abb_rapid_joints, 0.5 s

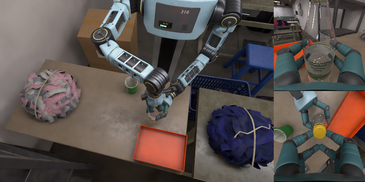R joints 86 15 -79 77 -96 99 -146, 510 -25 230, 0 1 -100, 88 47 0, 24, tips 19 -19 130, 19 21 131, -19 5 126, -19 -5 126. L joints -7 6 -31 97 40 3 51, 513 -13 105, 87 -49 0, -49 -87 0, 47, tips 19 32 130, 19 -32 131, -19 -32 131, -19 32 131. Torso joints 692. Camera 786 -20 914, -43 -12 -90, -23 97 -2
T_ROB_R: MoveAbsJ [86.2,14.6,-79.1,77.4,-95.8,98.5,-145.8], vmax, fine, tool0;
T_ROB_R: g_MoveTo 23.7;
T_ROB_R: Set_thumb [18.6,-19.3,129.7];
T_ROB_R: Set_index [18.6,20.7,130.6];
T_ROB_R: Set_middle [-18.6,5.2,125.6];
T_ROB_R: Set_ring [-18.6,-5.2,125.6];
T_ROB_L: MoveAbsJ [-7.3,6.1,-30.8,97.3,40.5,3.0,50.8], vmax, fine, tool0;
T_ROB_L: g_MoveTo 47.4;
T_ROB_L: Set_thumb [18.6,31.6,130.4];
T_ROB_L: Set_index [18.6,-32.0,130.6];
T_ROB_L: Set_middle [-18.6,-32.0,130.6];
T_ROB_L: Set_ring [-18.6,31.9,130.8];
Set_torso [692.3];

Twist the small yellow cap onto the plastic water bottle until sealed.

T_ROB_R: MoveAbsJ [85.6,14.9,-79.4,77.6,-96.1,97.9,-145.9], vmax, fine, tool0;
T_ROB_R: g_MoveTo 9.1;
T_ROB_R: Set_thumb [18.6,4.1,120.0];
T_ROB_R: Set_index [18.6,-15.3,111.6];
T_ROB_R: Set_middle [-18.6,-11.6,114.2];
T_ROB_R: Set_ring [-18.6,11.6,114.2];
T_ROB_L: MoveAbsJ [-7.3,6.2,-30.8,97.3,40.5,3.2,50.9], vmax, fine, tool0;
T_ROB_L: g_MoveTo 32.3;
T_ROB_L: Set_thumb [18.6,5.8,122.4];
T_ROB_L: Set_index [18.6,6.0,115.6];
T_ROB_L: Set_middle [-18.6,6.0,115.6];
T_ROB_L: Set_ring [-18.6,-6.9,115.8];
